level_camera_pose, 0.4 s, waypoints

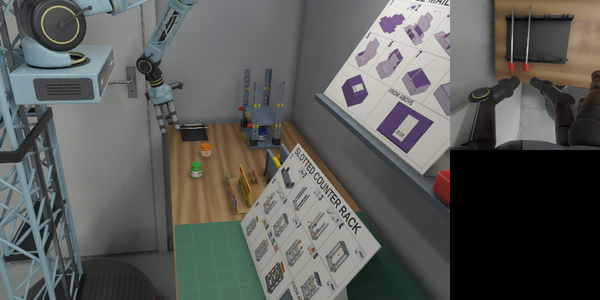R -224 640 1547, 26 95 16, 16 12 -98, 20, tips 0 -23 176, 30 124 157, 0 20 178, -30 125 157. Base. Camera 1509, 1 45 89, 100 -3 0
R444660637526595516516512402020t500500500i500500500m500500500r500500500 B500500500

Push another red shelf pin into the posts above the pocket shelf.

R444661637526595516516512402020m500501501
